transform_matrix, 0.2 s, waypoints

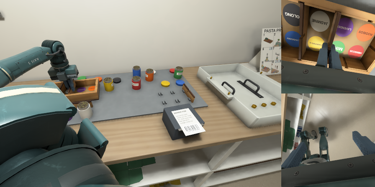R 391 -279 401, 0 0 -100, 0 -100 0, 110. L 213 679 61, 1 0 -100, 83 -55 1, 5. Base. Head 45 39. Camera 90 60 452, 55 55 -63, 70 -71 0
right matrix: 1.000 0.000 0.000 0.391 0.000 -1.000 0.000 -0.279 0.000 0.000 -1.000 0.401; gripper: 0.110
left matrix: 0.552 0.834 0.010 0.213 0.834 -0.552 0.000 0.679 0.006 0.008 -1.000 0.061; gripper: 0.005
base: 0.000 0.000 0.000
head: 0.779 0.679

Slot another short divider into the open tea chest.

right matrix: 1.000 0.000 0.000 0.391 0.000 -1.000 0.000 -0.279 0.000 0.000 -1.000 0.400
left matrix: 0.552 0.834 0.012 0.214 0.834 -0.552 0.001 0.679 0.007 0.009 -1.000 0.044; gripper: 0.000
